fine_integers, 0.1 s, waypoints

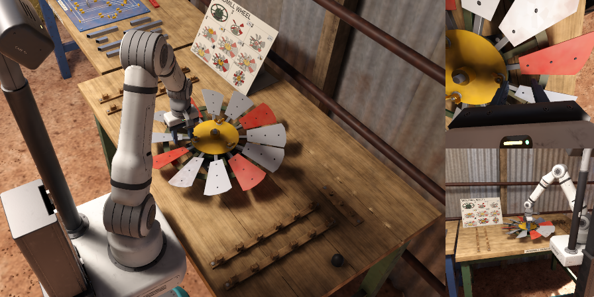R 371 330 100, 0 0 -100, -100 2 0, 47. Base. Camera -79 -660 1202, 36 58 -73, 86 -51 2
37119,32984,10001,21936,-22484,55,4717,0,0,0

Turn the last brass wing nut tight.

38224,33969,9994,21973,-22481,-2,4739,4,1,-1
